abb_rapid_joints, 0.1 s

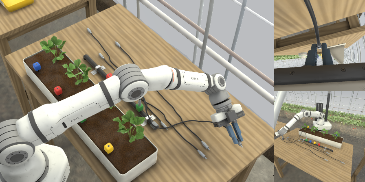R joints 52 70 51 -60 67 -59, 377 -698 88, -58 -56 -59, 63 -77 11, 11. Torso joints 511. Base. Camera -438 -504 1252, 62 15 -77, 24 -97 1
MoveAbsJ [52.1,70.3,51.1,-60.2,67.5,-58.8], vmax, fine, tool0;
g_MoveTo 10.7;
Set_torso [510.5];
Set_base [0.0,0.0,0.0];

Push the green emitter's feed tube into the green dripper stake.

MoveAbsJ [51.7,62.7,58.4,-57.8,68.8,-50.1], vmax, fine, tool0;
g_MoveTo 0.0;
Set_base [-0.2,0.0,0.0];
